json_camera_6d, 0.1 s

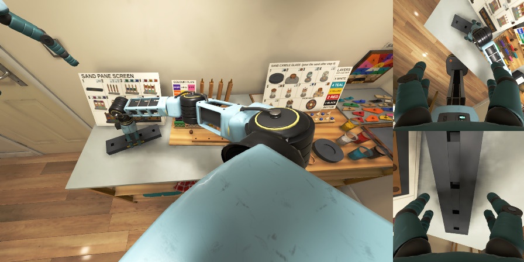R -341 23 707, -18 52 84, 42 81 -41, 102, tips 19 -59 131, 19 59 131, -19 59 131, -19 -59 131. L -328 -123 261, 0 57 82, 66 -62 43, 112, tips 19 66 131, 19 -66 131, -19 -66 131, -19 66 131. Base. Head -49 55. Camera 660, 0 -57 -82
{"right": {"position": [-0.341, 0.023, 0.707], "rotation": [0.891, -0.275, 0.360, 0.417, 0.810, -0.412], "gripper": 0.102, "thumb": [0.019, -0.059, 0.131], "index": [0.019, 0.059, 0.131], "middle": [-0.019, 0.059, 0.131], "ring": [-0.019, -0.059, 0.131]}, "left": {"position": [-0.328, -0.123, 0.261], "rotation": [-0.749, -0.546, 0.375, 0.662, -0.616, 0.427], "gripper": 0.112, "thumb": [0.019, 0.066, 0.131], "index": [0.019, -0.066, 0.131], "middle": [-0.019, -0.066, 0.131], "ring": [-0.019, 0.066, 0.131]}, "base": [0.000, 0.000, 0.000], "head": [-0.847, 0.966]}

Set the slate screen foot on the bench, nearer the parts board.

{"right": {"position": [-0.345, 0.019, 0.710], "rotation": [0.894, -0.274, 0.355, 0.411, 0.816, -0.407], "gripper": 0.102, "thumb": [0.019, -0.059, 0.131], "index": [0.019, 0.059, 0.131], "middle": [-0.019, 0.059, 0.131], "ring": [-0.019, -0.059, 0.131]}, "left": {"position": [-0.328, -0.123, 0.261], "rotation": [-0.749, -0.546, 0.374, 0.662, -0.616, 0.427], "gripper": 0.112, "thumb": [0.019, 0.066, 0.131], "index": [0.019, -0.066, 0.131], "middle": [-0.019, -0.066, 0.131], "ring": [-0.019, 0.066, 0.131]}, "base": [0.000, 0.000, 0.000], "head": [-0.847, 0.966]}
